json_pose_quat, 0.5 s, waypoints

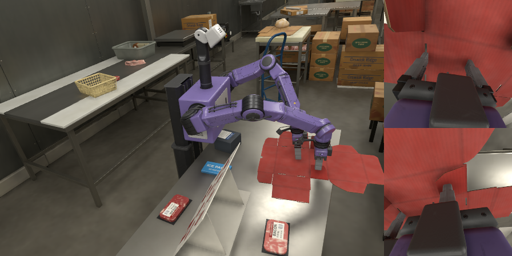R 620 -103 33, 0 0 -100, 6 -100 0, 0. L 522 28 16, 11 1 -99, 7 -100 0, 94. Base. Camera 571 -1236 883, -40 77 -49, 91 40 -12
{"right": {"position": [0.620, -0.103, 0.033], "rotation": [0.001, 0.999, 0.032, 0.002], "gripper": 0.000}, "left": {"position": [0.522, 0.028, 0.016], "rotation": [0.002, -0.998, -0.035, -0.055], "gripper": 0.094}, "base": [0.000, 0.000, 0.000]}

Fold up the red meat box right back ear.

{"right": {"position": [0.628, -0.122, 0.063], "rotation": [0.000, 0.999, 0.032, 0.003]}, "left": {"position": [0.522, 0.028, 0.004], "rotation": [0.002, -0.998, -0.034, -0.051]}}
